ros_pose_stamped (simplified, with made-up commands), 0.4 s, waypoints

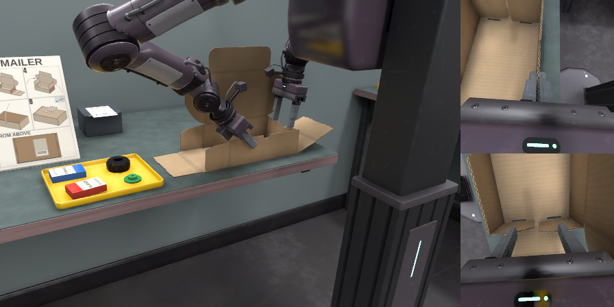R 430 -135 86, 1 14 -99, 100 1 1, 69. L 346 38 63, 1 -70 -71, -100 -2 0, 3. Base. Camera -514 631 447, 79 -48 -37, -50 -86 4
right_pose: {position: {x: 0.4298, y: -0.1351, z: 0.0863}, orientation: {x: -0.701, y: -0.709, z: -0.054, w: 0.049}}
right_gripper: {position: 0.0691}
left_pose: {position: {x: 0.3461, y: 0.0385, z: 0.0626}, orientation: {x: 0.660, y: -0.648, z: 0.271, w: 0.267}}
left_gripper: {position: 0.0031}
base: {forward: 0.0000, left: 0.0000, turn_left: 0.000}

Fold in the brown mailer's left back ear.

right_pose: {position: {x: 0.4287, y: -0.1358, z: 0.0759}, orientation: {x: -0.702, y: -0.709, z: -0.048, w: 0.051}}
right_gripper: {position: 0.0697}
left_pose: {position: {x: 0.3467, y: 0.0454, z: 0.0690}, orientation: {x: 0.659, y: -0.648, z: 0.272, w: 0.267}}
left_gripper: {position: 0.0196}
base: {forward: 0.0001, left: 0.0000, turn_left: 0.000}
